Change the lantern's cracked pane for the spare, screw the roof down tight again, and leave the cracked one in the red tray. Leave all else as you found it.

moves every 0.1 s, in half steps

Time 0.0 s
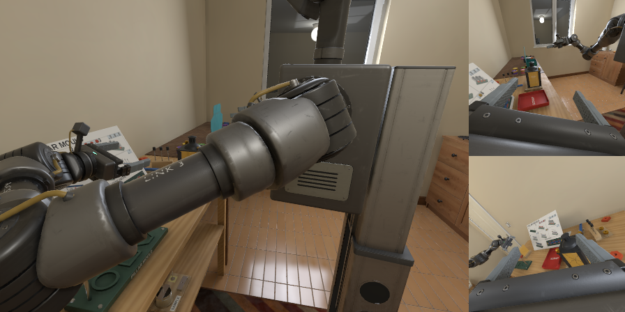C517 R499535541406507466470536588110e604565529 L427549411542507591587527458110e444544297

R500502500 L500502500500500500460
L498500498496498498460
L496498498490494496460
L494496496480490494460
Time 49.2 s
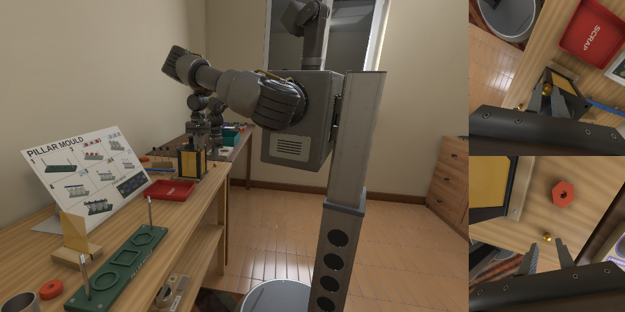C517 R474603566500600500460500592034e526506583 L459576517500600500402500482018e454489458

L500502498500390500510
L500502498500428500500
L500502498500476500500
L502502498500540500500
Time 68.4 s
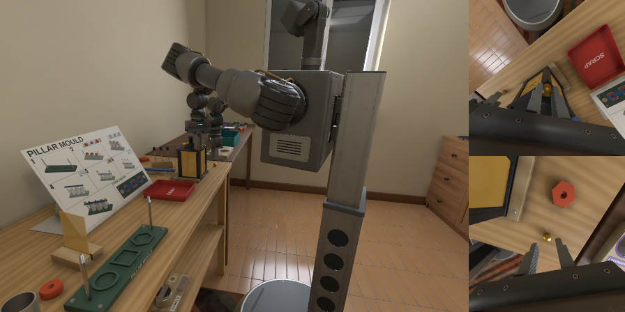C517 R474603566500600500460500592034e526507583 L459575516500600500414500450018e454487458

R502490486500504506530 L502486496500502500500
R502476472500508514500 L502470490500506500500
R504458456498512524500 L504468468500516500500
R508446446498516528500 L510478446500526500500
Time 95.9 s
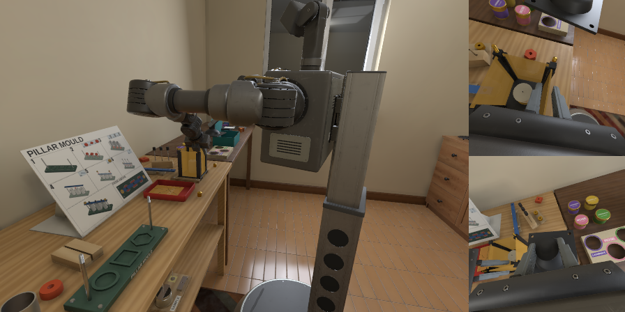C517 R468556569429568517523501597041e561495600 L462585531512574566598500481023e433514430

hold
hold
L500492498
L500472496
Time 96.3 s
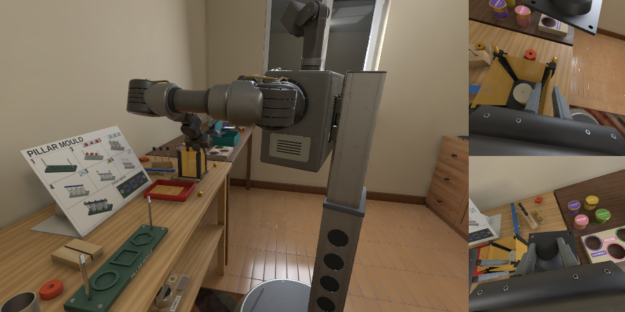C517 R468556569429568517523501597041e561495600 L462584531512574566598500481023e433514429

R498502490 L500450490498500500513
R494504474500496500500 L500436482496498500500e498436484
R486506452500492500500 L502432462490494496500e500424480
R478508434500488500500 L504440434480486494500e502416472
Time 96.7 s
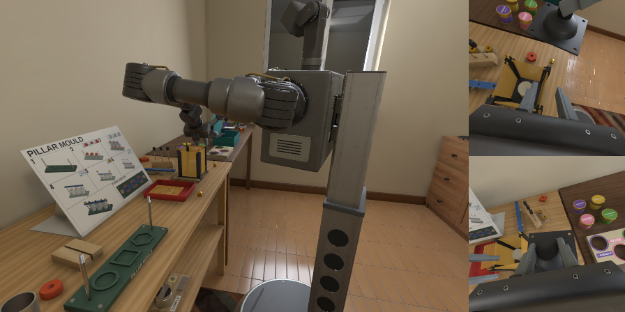C517 R466557564428568515520501598041e557495599 L462572527512576563599499483036e433503427

R474510418500486500500 L504452416474482492500e504418468
R472510410500486500500 L504462410472480492500
R474510412500486500500 L504482414470478492500
R474512416500486500500 L506506420468478494500
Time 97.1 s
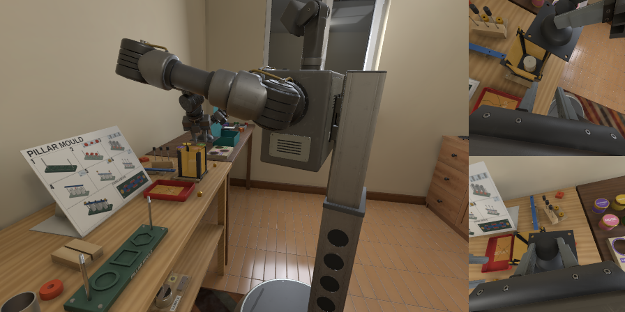C517 R460559545427568507510500600041e543494592 L463564507508588547600491501036e434489420

R478510432500488502500 L504532426470478496500
R484506452498492502500 L504552432470478498500
R492504470 L504568436470476498500
R498502486500498500500 L504580440470476498500
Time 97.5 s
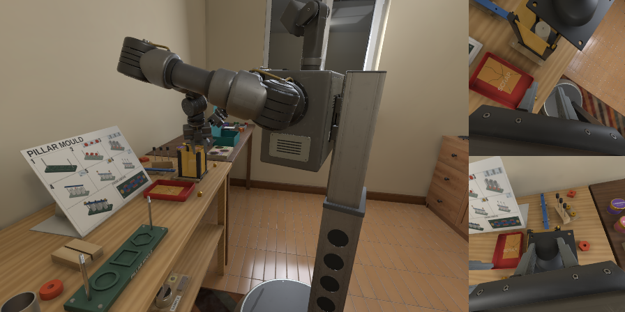C517 R457560536426568503505501600041e534495587 L463573495504595531598491517036e434488422

L504588442472476498500e502524528
L502594442472476500500
L504594442472476500500
L504588446474478500500
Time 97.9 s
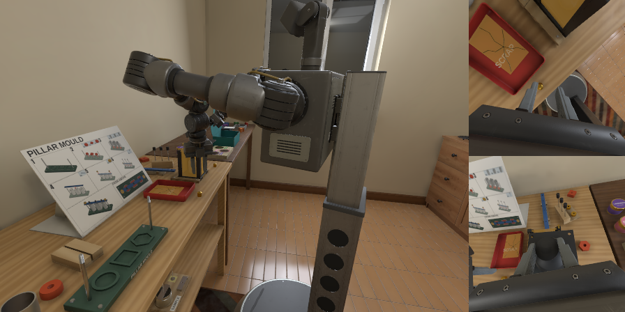C517 R457560535427568503504501600041e534495587 L464594482501599510593496537036e434496428

L504576454478482500500
L502556466484486500500
L502534478490472500500
L500516490496442500500
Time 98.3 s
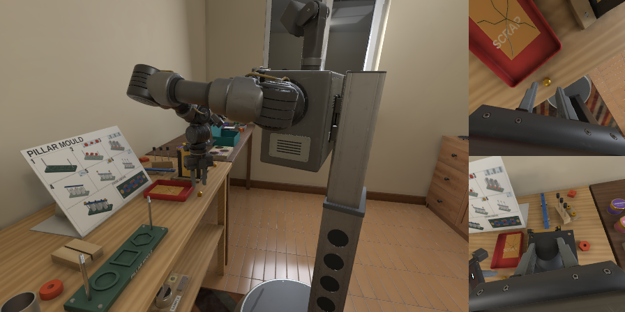C517 R457560535427568503504501600041e534494587 L464603476500600500585500553036e435505432

L500504498498418500500e500502500
L500500500500408500500
L500500500500406500500
L502502500500406500500
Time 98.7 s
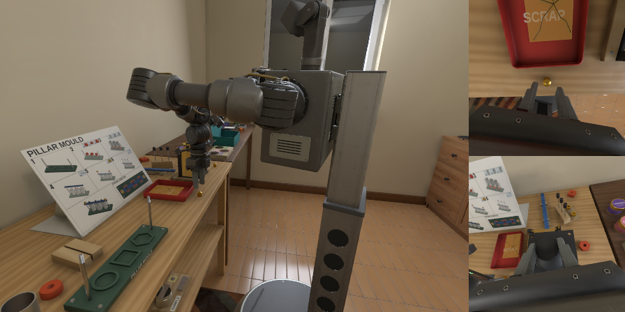C517 R457560535427568503504501600041e534495587 L464603476500600500536500593036e434507431

L500502500500426500500
L500502500500462500500
hold
hold
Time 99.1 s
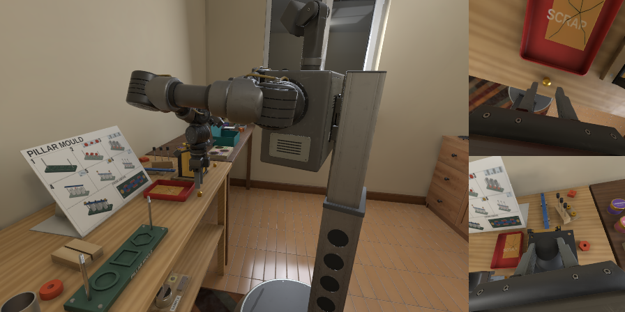C517 R457560535427568503504501600041e534495587 L464603476500600500511500599036e434509431

hold
hold
R484502494
R470502486e478490482
R458504482e470492476
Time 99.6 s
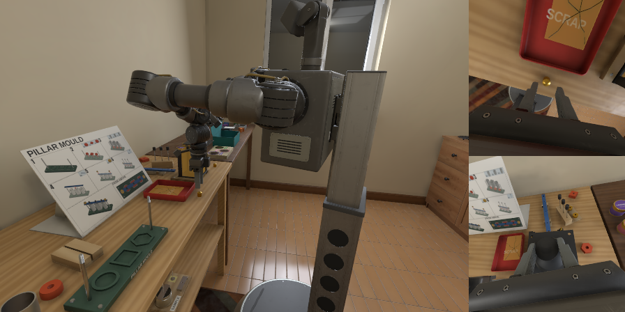C517 R453560534427568503504501600041e532495586 L464603476500600500511500599036e434509431

R458506480e470496476
R466508484500498500500
R480510490
R492512496
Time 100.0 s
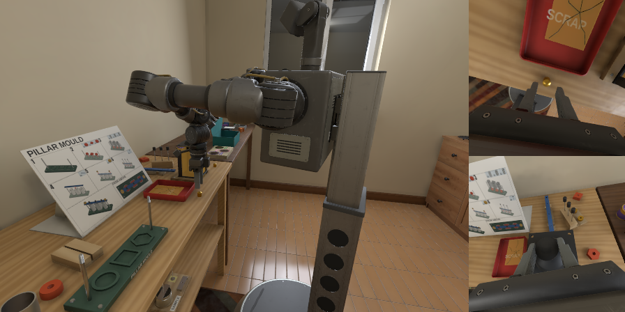C517 R447562531427568502503501600041e527496582 L464603476500600500511500599036e434509431

R498514500
R500514500
R500514500
hold
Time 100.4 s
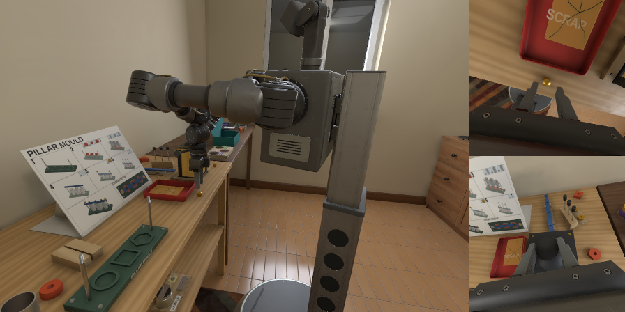C517 R447564531427568502503501600041e526498582 L464603476500600500511500599036e434509431

R502504500
hold
hold
hold
R500506500
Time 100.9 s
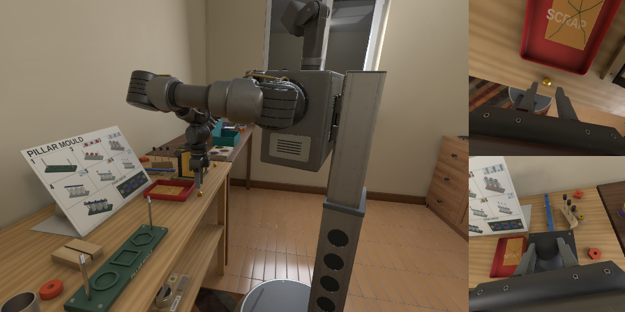C517 R447564531427568502504501600041e526498582 L464603476500600500511500599036e434509431

R500512500
R500514500
R500512500500500500519
R500508500
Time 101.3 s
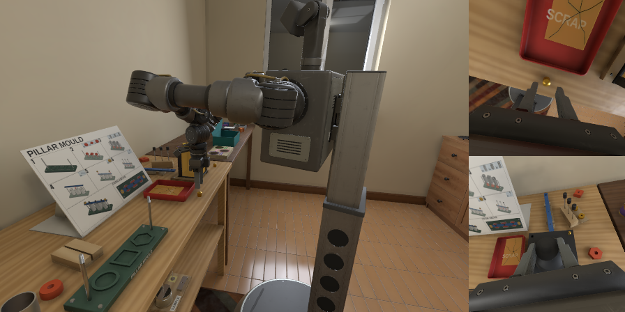C517 R447567531427568502504501600041e526500582 L464603476500600500511500599036e434509431

hold
hold
hold
hold
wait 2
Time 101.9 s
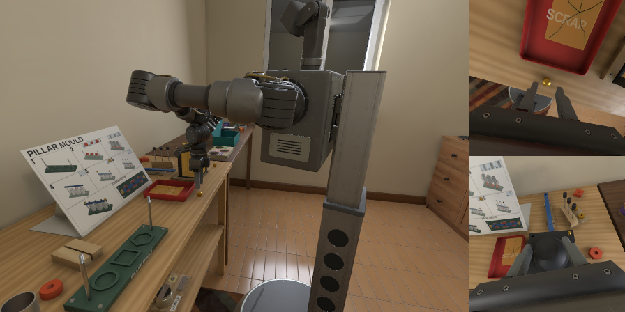C517 R447567531427568502504501600060e526500582 L464603476500600500511500599036e434509431

R518486498 L502516500500500500493
R536472502500500500476 L502532498
R550464518498504494500 L502542498e502520504
R556470538494510484500 L502542500502500502500
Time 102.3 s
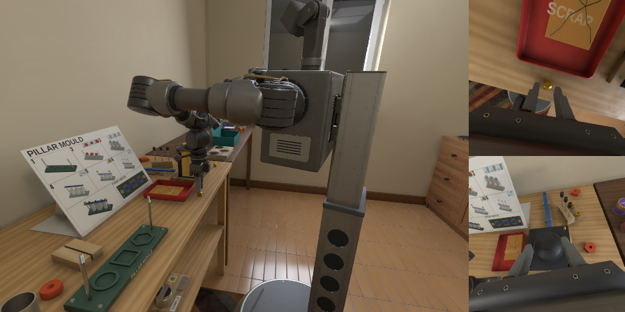C517 R454561533428570503505502600049e529496584 L465609476500600500511500599029e434512431

R552486560488514476500 L502540500
R542508574486516470500e556474530 L502532500
R534530576486518466500 L500520500
R530546566486520466500 L500510500500500500472
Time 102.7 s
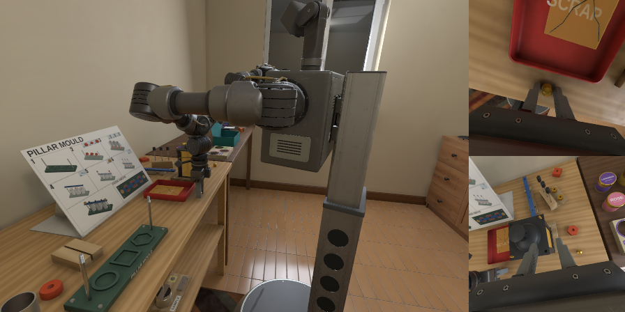C517 R463563547445584502518509598036e539491589 L465615476500600500511500599029e434517432

R526564550488520466500
R524576542488520466500
R522586538490520466500
R520588536492522468500
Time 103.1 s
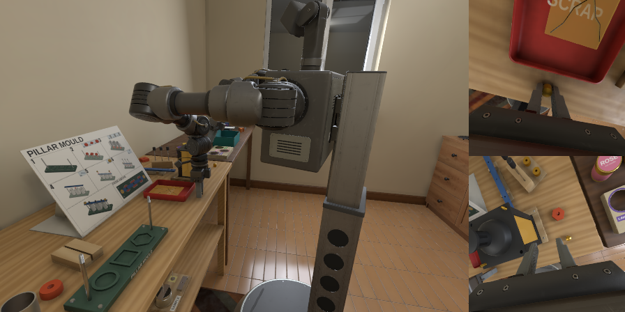C517 R468579556467594501534511593036e538497590 L465615476500600501512500599018e434517432

R520588534494522468500e466530484
R522586534494522466500e468530484
R522584532494522468500e462532478
R520578530496520470500e464534478
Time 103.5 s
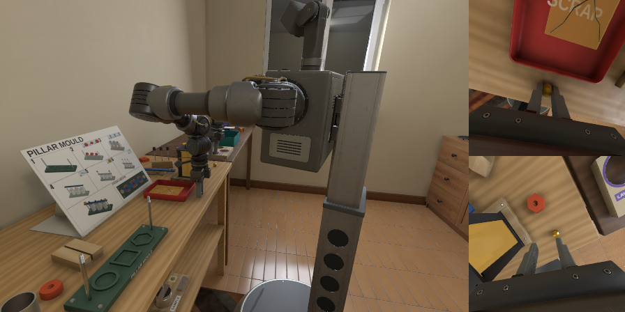C517 R472596563490599500550505586036e531504587 L465615475500600501511499599018e434517432

R516562524498516476500
R512544518500512484500
R506522510500506492500
hold
